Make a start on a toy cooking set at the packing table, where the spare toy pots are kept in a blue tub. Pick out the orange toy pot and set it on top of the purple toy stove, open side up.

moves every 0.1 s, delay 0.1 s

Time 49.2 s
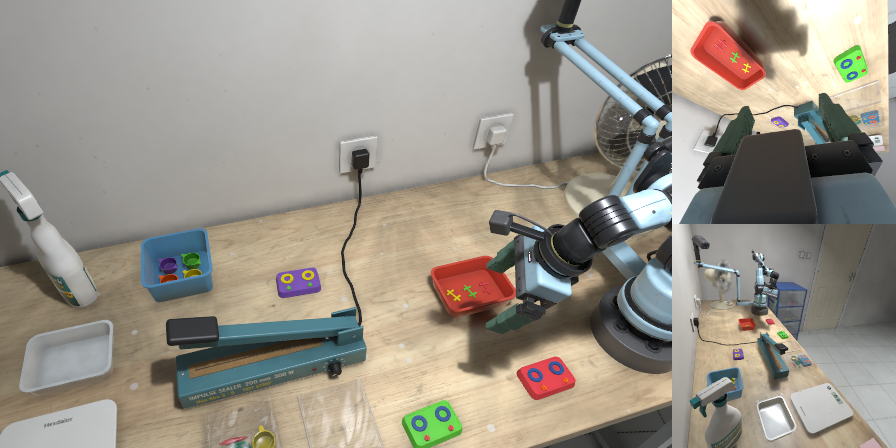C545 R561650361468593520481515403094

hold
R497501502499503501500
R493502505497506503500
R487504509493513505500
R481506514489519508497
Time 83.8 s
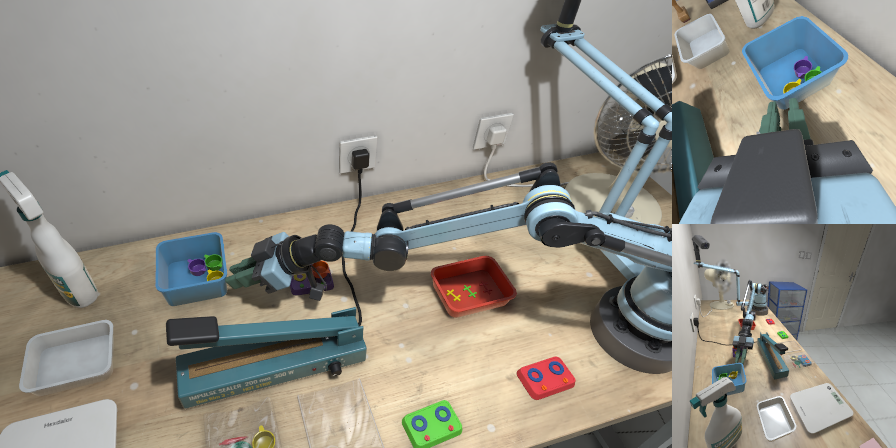C545 R450680394417555511513500599016

R488500505
R490500504500500502500
R494500502
R497500501
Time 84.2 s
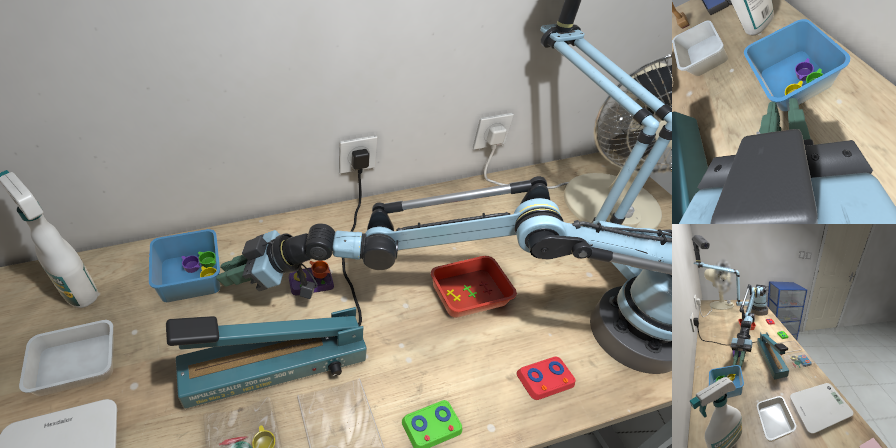C545 R446680396417554511513500599016

hold
R500500500
hold
R503497499500500499500
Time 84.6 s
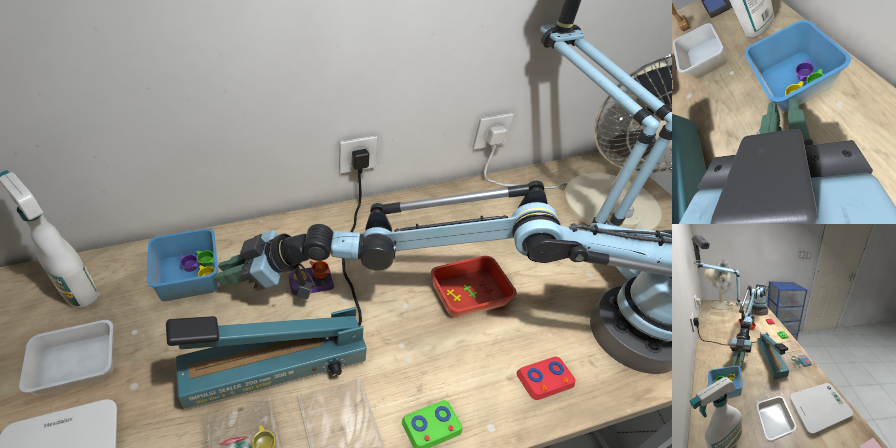C545 R445680396416553511513500599016

R509493498500499497500
R518486497499499493540
R528479496498500489540
R535474494498500485540
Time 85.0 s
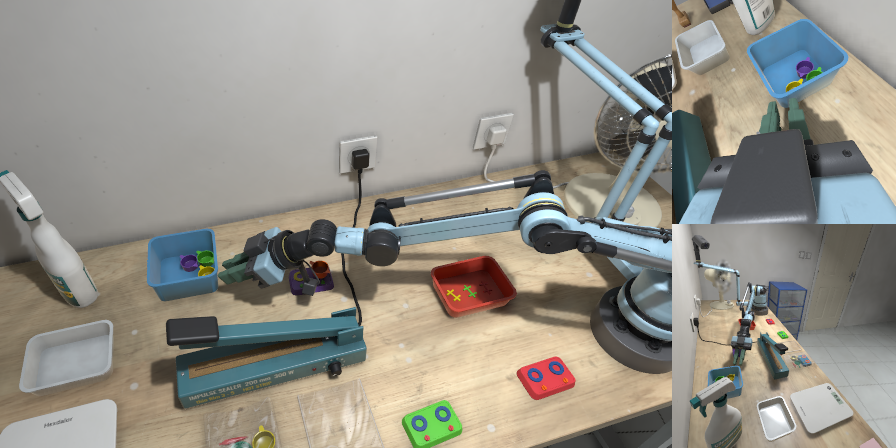C545 R448678396417555511513500599016

R538471493498500482540
R538469492498500480540
R538468492497500479540
R537469492497500480538
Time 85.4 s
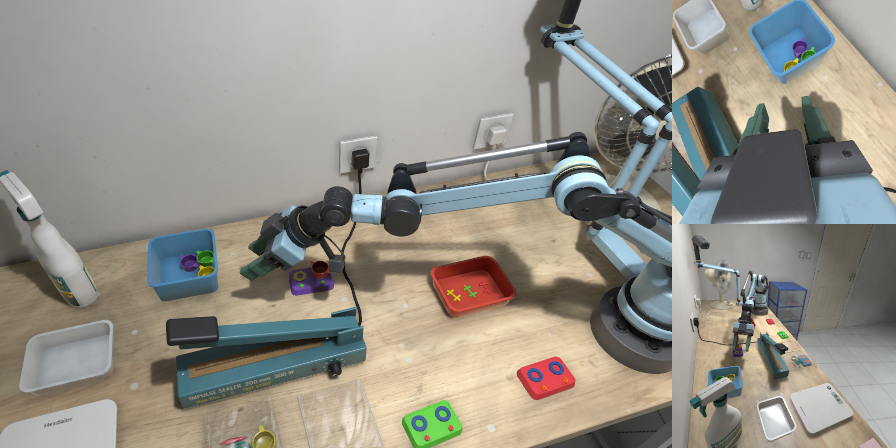C545 R463667393432573509513500599056

R534471493498500481500
R528477494498500485500
R520483496499500489500
R512490498499500493500
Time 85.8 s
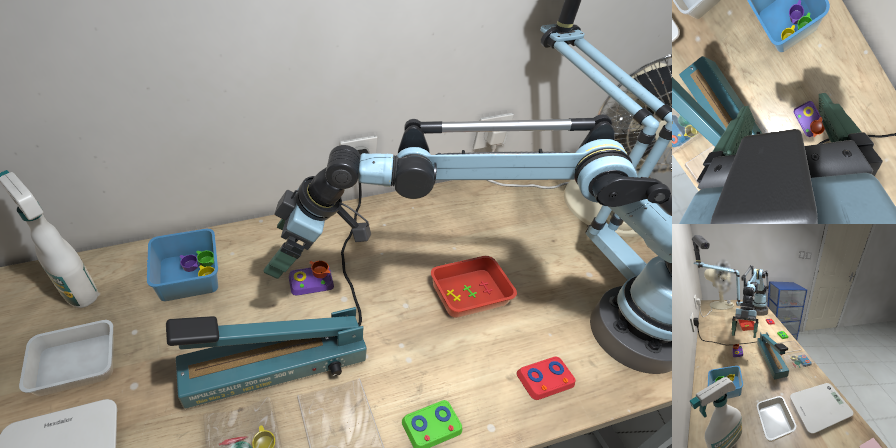C545 R476655390453588506512500599094

R505496499
hold
hold
hold
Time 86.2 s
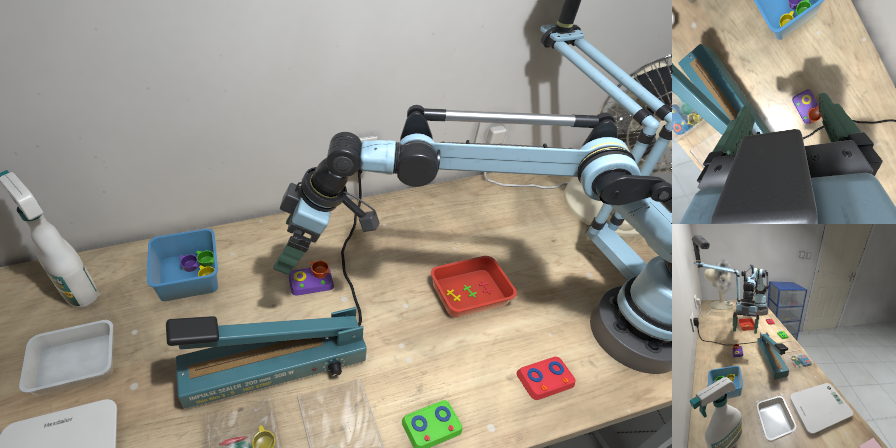C545 R479653390458591505512500599094

hold
hold
R499500501
hold
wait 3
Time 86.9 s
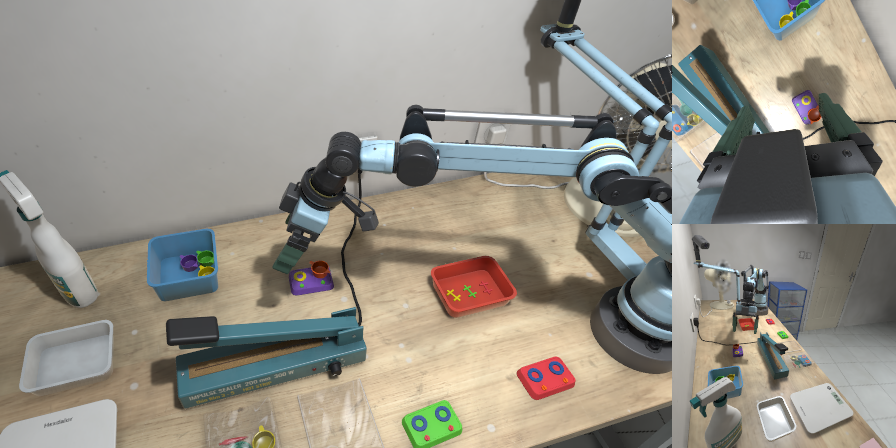C545 R479653390458591505512500599094

hold
hold
hold
hold
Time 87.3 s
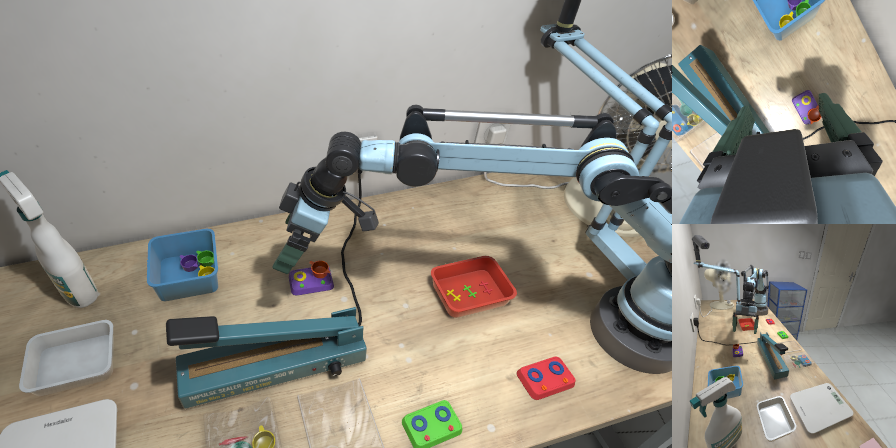C545 R479653390458591505512500599094

hold
hold
hold
hold
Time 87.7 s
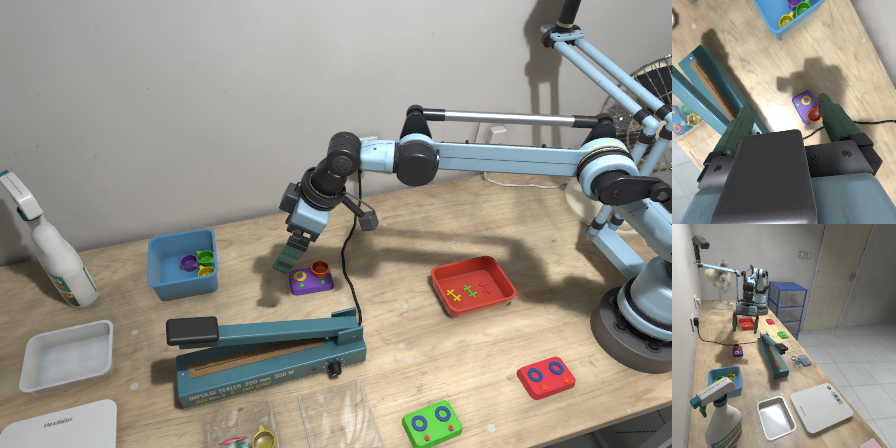C545 R479653390458591505512500599094

done
